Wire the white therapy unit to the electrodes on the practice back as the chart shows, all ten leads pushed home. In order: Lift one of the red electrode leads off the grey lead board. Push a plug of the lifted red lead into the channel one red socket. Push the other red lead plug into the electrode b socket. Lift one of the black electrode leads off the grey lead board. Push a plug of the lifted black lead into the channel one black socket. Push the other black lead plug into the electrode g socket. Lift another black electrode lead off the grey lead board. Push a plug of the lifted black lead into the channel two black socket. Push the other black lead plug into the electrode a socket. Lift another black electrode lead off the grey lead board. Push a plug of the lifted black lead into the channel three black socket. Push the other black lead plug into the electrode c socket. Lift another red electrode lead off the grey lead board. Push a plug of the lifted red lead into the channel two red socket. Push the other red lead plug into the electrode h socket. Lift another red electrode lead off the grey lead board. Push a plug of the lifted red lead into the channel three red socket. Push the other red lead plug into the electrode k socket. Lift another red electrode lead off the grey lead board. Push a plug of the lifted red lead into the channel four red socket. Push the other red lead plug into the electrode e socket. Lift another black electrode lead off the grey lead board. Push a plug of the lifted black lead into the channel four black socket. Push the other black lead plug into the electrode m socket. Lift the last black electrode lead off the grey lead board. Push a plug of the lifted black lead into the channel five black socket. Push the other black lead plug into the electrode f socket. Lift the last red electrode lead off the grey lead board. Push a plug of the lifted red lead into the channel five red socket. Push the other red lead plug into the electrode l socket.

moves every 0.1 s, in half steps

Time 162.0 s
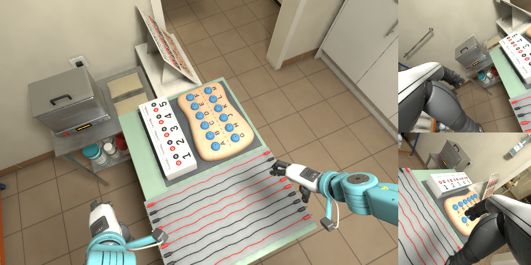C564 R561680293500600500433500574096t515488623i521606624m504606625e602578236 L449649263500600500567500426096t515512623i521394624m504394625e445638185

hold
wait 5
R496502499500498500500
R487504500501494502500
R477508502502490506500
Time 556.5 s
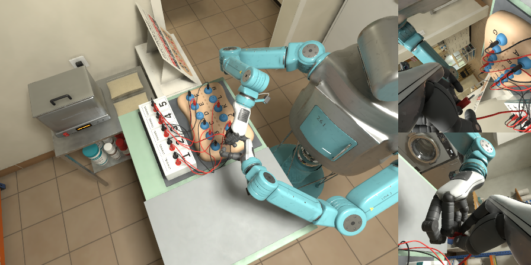C564 R518693338454588485492479403000t515536624i516557625m507545563e526692428 L517699337420533550444490418024t517480606i517426608m506456574e604699274

R499498509 L526490485
R498496520 L539486478501500497500
R496492537 L549484470502498495500e537502455
R495494553501496502500 L558484467505496490500
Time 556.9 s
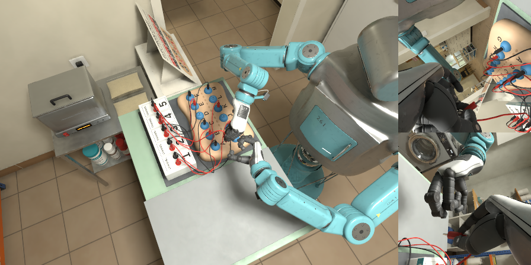C564 R517692342454588485492479403000t515536624i516557625m507545563e527691433 L525697332420534550445491417024t517480606i517426608m506456574e610700267

R492502568503488503500 L568488464507492483500
R491512579504480505500 L575492461509490478500
R490522588505472507500 L579494460512490475500
R493530591505466509500 L579494460512490475500e568502451
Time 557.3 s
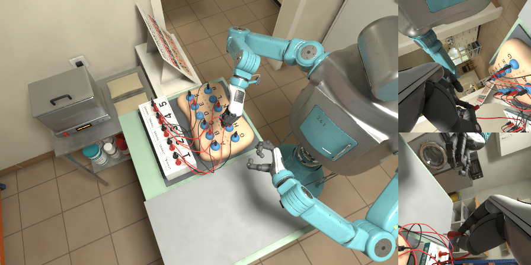C564 R516695358453586481506481402000t515536624i516557625m507545563e537687456 L540695324422542546451504413024t517480606i517426608m506456574e622702256

R493532589506464511500 L576494463512490475500
R492532587503464509500 L570494465510492475500
R488530587503466509500e591400560 L552496472508494480500
R484528588504470511500e570450537 L534498482504496488500
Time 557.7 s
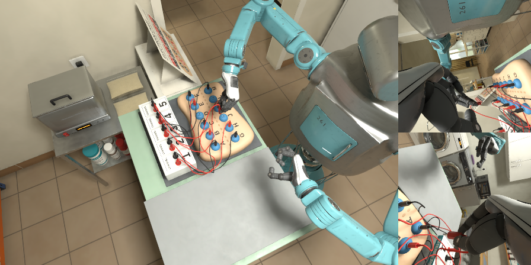C564 R514701376453583471533486406000t515536624i516557625m507545563e558664476 L555694317427552544459518411024t517480606i517426608m506456574e635701248

R485530590504466511500 L516500492502498493500
R490532592505464509500 L505500496
R492534592505466509500
R491538590505470509500
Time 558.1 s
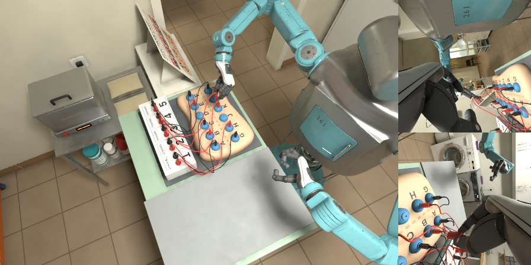C564 R512708395454580462555492417000t515536624i516557625m507545563e569662481 L557694315428553544460520410024t517480606i517426608m506456574e638701247

R492544585504478505500 L500500500
R493550583503486503500
R493556572
R494558557
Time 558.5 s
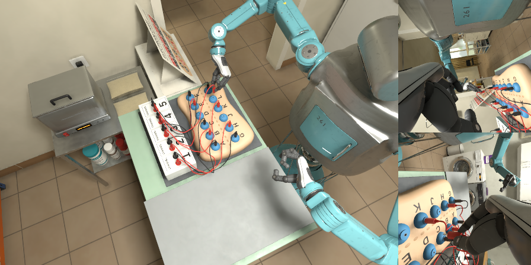C564 R510718413456579458564494423000t515536624i516557625m507545563e573663483 L557694315428553544460520411024t517480606i517426608m506456574e638701247

R497558535502498499500
R498552518
R498540507
R501528502
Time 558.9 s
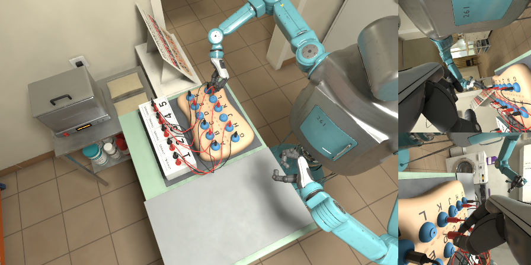C564 R509729418457580458564495424000t515536624i516557625m507545563e571665482 L557694315428553544460520410024t517480606i517426608m506456574e638701247

R502514499
hold
hold
R499506498502500499500
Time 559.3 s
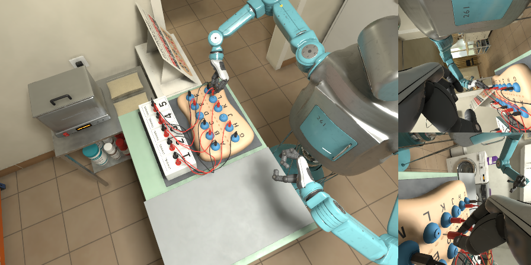C564 R510731418457580458564495424000t515536624i516557625m507545563e571665482 L557694315428553544460520410024t517480606i517426608m506456574e638701247

R501512497504500501500
R502514499504500501500
R500510500
R500508500
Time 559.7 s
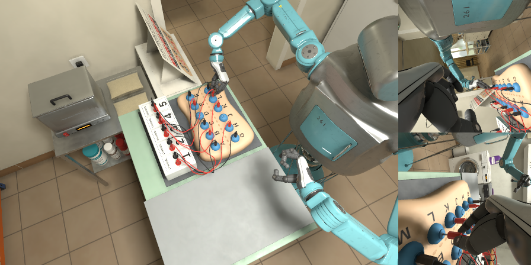C564 R510733418457581460564497423000t515536624i516557625m507545563e570665482 L557694315428553544460520410024t517480606i517426608m506456574e638701247

R500508500
hold
hold
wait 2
R498508501497500499500t505528487i505472486
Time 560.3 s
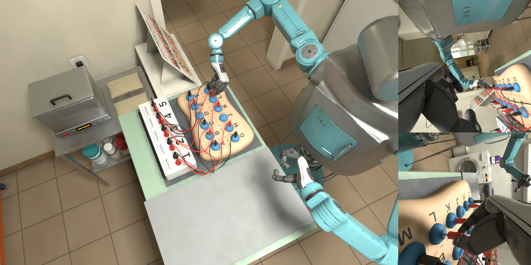C564 R510734418457581460564497423000t515536624i516557625m507545563e570665482 L557694315428553544460520410024t517480606i517426608m506456574e638701247

R499516503496502499500t506530486i506471485e498514501
R499522503496502499500i506470485e501516502
R497522503e498514501
R497524503e493510498
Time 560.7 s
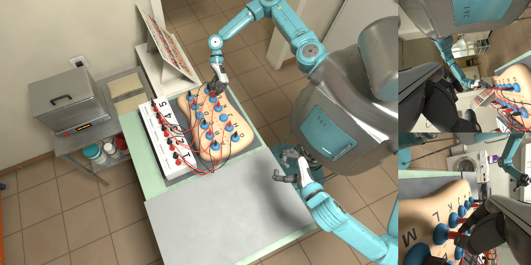C564 R510736418456580458564494423000t514537624i516557625m507545563e570668482 L557694315428553544460520411024t517480606i517426608m506456574e638701247

R496524501e490510497
hold
Rt505529487i506469484
R497512499
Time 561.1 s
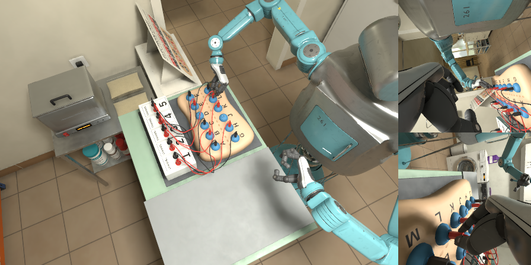C564 R510737418456579458564494423000t514538623i516558625m507545563e570669482 L558694315428553544460520411024t517480606i517426608m506456574e638701247

R499506498
R499504498
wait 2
Rt503523490i504476489
Rt501508497i501492497
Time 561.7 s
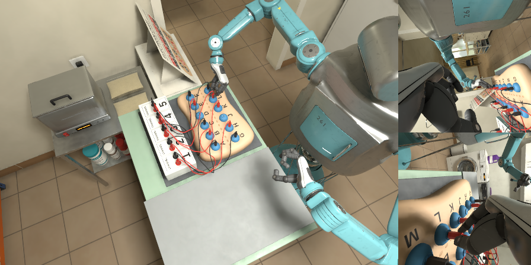C564 R510737418456580458563494423000t514537624i516558626m507545563e570668482 L557694315428553544460520410024t517480606i517426608m506456574e638701247

Rt500499500i500501500
Rt500499500i500501500
Rt500498500i500502500
Rt501498500i500502500
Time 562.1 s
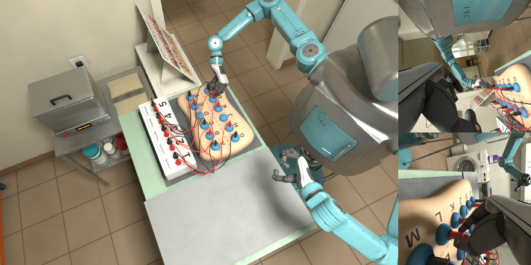C564 R510737418457580458564494423003t514534624i516560626m507545563e570669482 L557694315428553544460520410024t517480606i517426608m506456574e638701247

Rt500495500i499505500m500500502
Rt501489500i499510499m500499505
Rt501491501i499508500m500499504
Rm499499507
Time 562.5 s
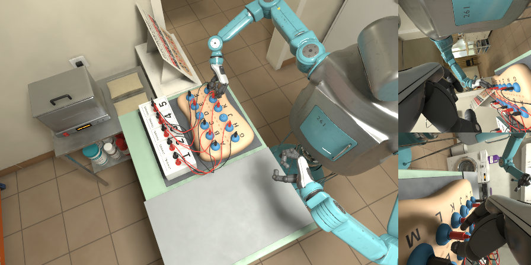C564 R510738418457580458564494423016t515525624i515569625m507544567e570669482 L557694315428553544460520410024t517480606i517426608m506456574e638701247

hold
Rm500500502
Rm500500502
R500494500m500500502
R503486501
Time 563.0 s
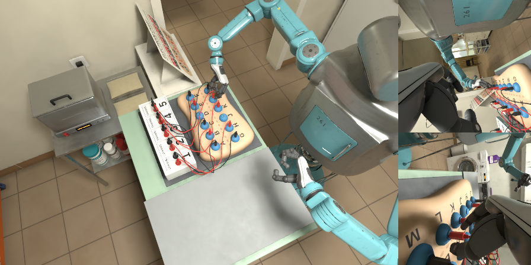C564 R510737418457580458564494423017t515524625i515570626m506543572e570669482 L557694315428553544460520410024t517480606i517426608m506456574e638701247

R506472504m500500502
R507460508
R508442510
R510428509m500501501
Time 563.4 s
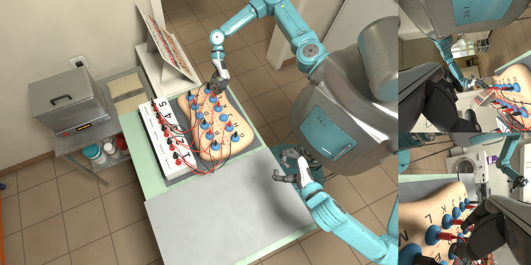C564 R511729419456580458563495423017t515524625i515570626m506543574e574666484 L557694315428553544460520410024t517480606i517426608m506456574e638701247

R512418511498502501500
R514416510499506503500
R511426509497514503500
R510438505494524506500
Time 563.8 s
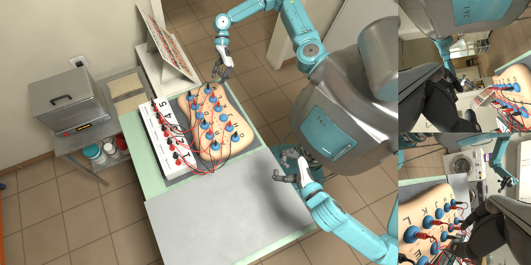C564 R513711422453579460559495420018t515524625i515570626m506544574e583662485 L557694315428553544460520411024t517480606i517426608m506456574e638701247

R510448503493530509500e563508512
R511454502493534509500e565522511
R510460503493534509500e564514507
R509464501493532509500e556506502
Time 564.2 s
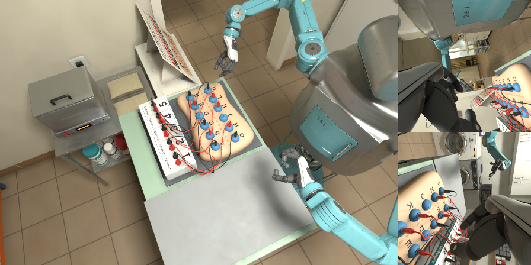C564 R515701423439574470539494408018t515524625i515570626m506544574e596664487 L557694315428553544460520411024t517480606i517426608m506456574e638701247

R506470500494524508500e540508501
R503480501496514506500e523510500
R501492502497506503500e513506500
Re506502500
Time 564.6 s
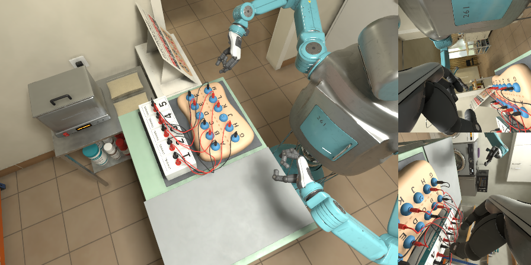C564 R516696423433570475527492404018t515524625i515570626m506544574e603665487 L557694315428553544460520411024t517480606i517426608m506456574e638701247

R500500500500500500500
hold
hold
hold
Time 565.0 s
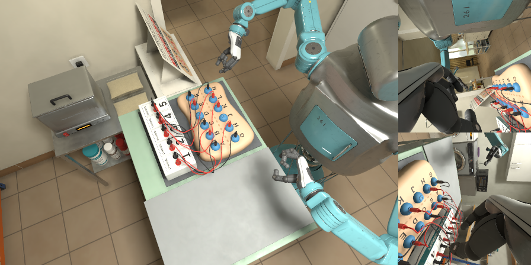C564 R516696423433570475527492404018t515524625i515570626m506544574e603665487 L557694315428553544460520410024t517480606i517426608m506456574e638701247

hold
hold
hold
hold
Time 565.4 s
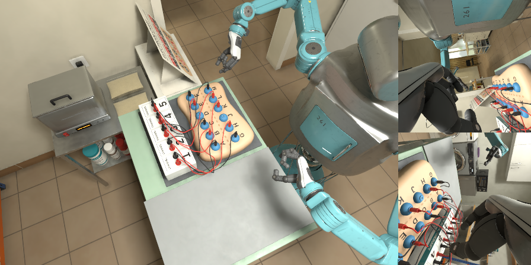C564 R516696423433570475527492404018t515524625i515570626m506544574e603665487 L557694315428553544460520410024t517480606i517426608m506456574e638701247

done
